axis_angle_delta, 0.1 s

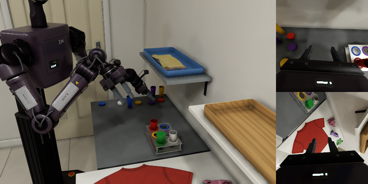R 539 -74 367, 59 2 -81, 81 3 59, 40. L 488 403 152, 59 35 -73, 52 -85 0, 63. Base. Camera 917 -860 797, -35 84 -42, 92 38 -1

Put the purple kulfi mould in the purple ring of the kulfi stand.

right position: 0.0 0.0 0.0
left position: -2.1 4.1 -0.1; rotation: 0.17 -0.01 0.99 2.3
base: 0.0 0.0 0.0
